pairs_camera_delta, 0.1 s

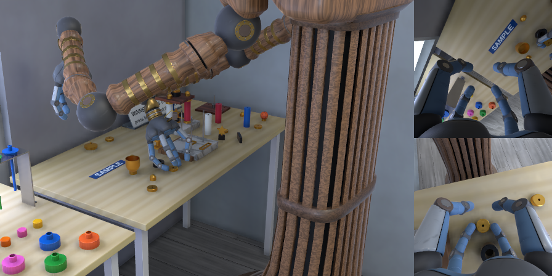R -115 88 2020, 43 90 -11, -90 43 6, 64, tips 0 -42 179, 42 0 179, 0 42 179, -41 0 179. L -453 -90 1863, -2 93 37, 63 -27 72, 69, tips 0 45 179, 44 0 179, 0 -44 179, -44 0 179. Base. Camera 874, 2 -93 -37

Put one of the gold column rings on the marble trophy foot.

R: position x=-1 y=+4 z=+3 rotation rx=+0.1 ry=+0.3 rz=+0.6 grip=+1 thumb thumb_x=+0 thumb_y=+0 thumb_z=+0 index index_x=+0 index_y=+0 index_z=+0 middle middle_x=+0 middle_y=+0 middle_z=+0 ring ring_x=+0 ring_y=+0 ring_z=+0 | L: position x=+0 y=+0 z=+0 rotation rx=+0.0 ry=+0.0 rz=+0.1 grip=+1 thumb thumb_x=+0 thumb_y=+1 thumb_z=+0 index index_x=+1 index_y=+0 index_z=+0 middle middle_x=+0 middle_y=-1 middle_z=+0 ring ring_x=+0 ring_y=+0 ring_z=+0 | base forward=+0 left=+0 turn_left=+0.0
